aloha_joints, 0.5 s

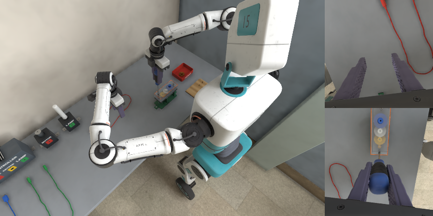R joints 133 -11 -117 69 -36 77 154, 417 110 257, 0 4 -100, -100 -1 0, 29. L joints 112 69 -101 105 -80 97 -51, 424 365 184, 0 0 -100, 100 6 0, 54. Torso joints 384. Base. Camera -110 484 1006, 42 -32 -85, -63 -78 -2
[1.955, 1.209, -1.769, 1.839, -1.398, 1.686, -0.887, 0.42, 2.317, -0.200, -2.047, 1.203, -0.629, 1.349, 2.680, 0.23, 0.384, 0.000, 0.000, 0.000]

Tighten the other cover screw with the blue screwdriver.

[1.955, 1.209, -1.769, 1.839, -1.398, 1.686, -0.887, 0.42, 2.187, -0.170, -1.878, 1.157, -0.818, 1.475, 1.790, 0.00, 0.384, 0.000, 0.000, 0.000]
